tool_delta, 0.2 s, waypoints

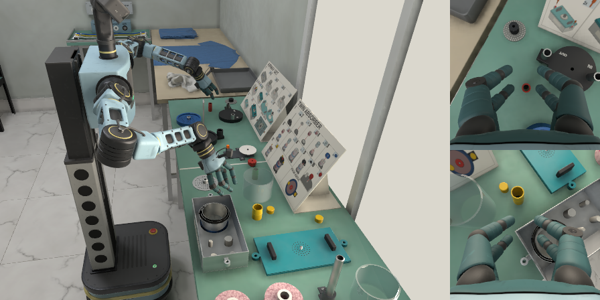R 33 764 967, 53 82 -23, -35 -4 -93, 29, tips 19 -23 130, 19 22 130, -19 29 131, -19 -30 131. L -49 781 1811, 46 82 33, 58 0 -81, 37, tips 19 26 131, 19 -27 132, -19 -26 131, -19 27 132. Base. Camera 885, 2 54 84, 100 -3 0

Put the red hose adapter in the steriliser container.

R505469499513499481511t500495501i500506501m500501500r500500500 L500500500500500500499t500500500i500500500m500500500r500500500 B500500500
